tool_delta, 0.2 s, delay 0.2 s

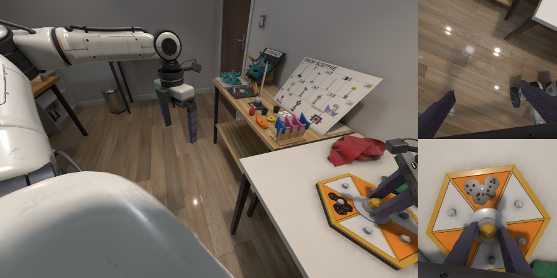R 477 411 205, 0 100 0, 50 0 87, 44. L -102 317 425, 0 100 0, 74 0 -67, 128. Base. Camera 468, 0 64 77, 100 0 0

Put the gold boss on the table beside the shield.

R500500500500500486456 L500500500 B500500500
